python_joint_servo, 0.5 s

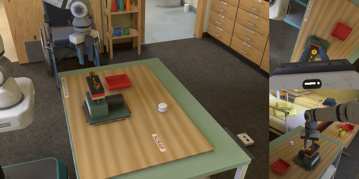R joints 16 2 113 0 66 43, 445 -108 234, -1 1 -100, 86 52 0, 36. Torso joints 461. Base. Camera 367 -1162 746, 23 81 -54, 96 -27 0
arm.servo_j([0.277, 0.032, 1.977, 0.006, 1.143, 0.747])
arm.gripper.move(0.036)
torso.move(0.461)
base.move(0.000, 0.000, 0.000)

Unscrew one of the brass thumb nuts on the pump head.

arm.servo_j([0.336, 0.087, 1.988, -0.001, 1.068, 0.797])
